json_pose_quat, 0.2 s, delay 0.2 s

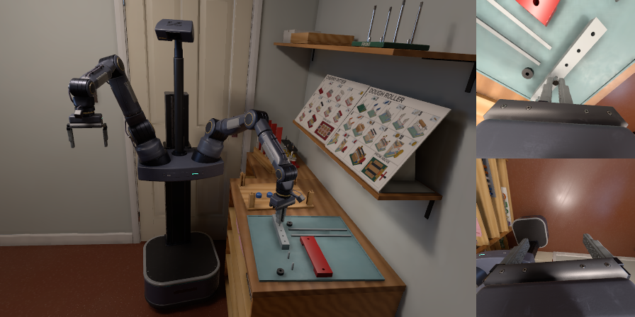R 363 -400 349, 0 0 -100, 0 -100 0, 110. L 624 359 63, 0 0 -100, 34 -94 0, 12. Base. Camera 1605 -179 772, -88 29 -37, 29 95 7
{"right": {"position": [0.363, -0.400, 0.349], "rotation": [0.000, -1.000, 0.000, 0.001], "gripper": 0.110}, "left": {"position": [0.624, 0.359, 0.063], "rotation": [0.001, -0.985, -0.173, -0.001], "gripper": 0.012}, "base": [0.000, 0.000, 0.000]}

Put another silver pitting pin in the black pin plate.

{"left": {"position": [0.615, 0.363, 0.140], "gripper": 0.007}}
